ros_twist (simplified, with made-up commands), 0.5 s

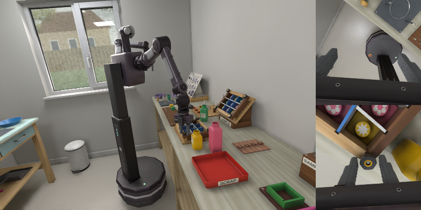R 19 -650 75, -1 -1 -100, 22 -98 0, 38. L 443 255 406, 0 0 -100, 0 -100 0, 110. Base. Camera -640 -1281 552, 57 76 -30, 78 -62 -10

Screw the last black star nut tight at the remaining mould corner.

right_twist: {linear: {x: 0.000, y: 0.000, z: 0.001}, angular: {x: 0.01, y: -0.01, z: 0.27}}
right_gripper: {position: 0.018}
left_twist: {linear: {x: 0.000, y: 0.000, z: 0.000}, angular: {x: 0.00, y: 0.00, z: 0.00}}
left_gripper: {position: 0.110}
cmd_vel: {linear: {x: 0.000, y: 0.000}, angular: {z: 0.000}}
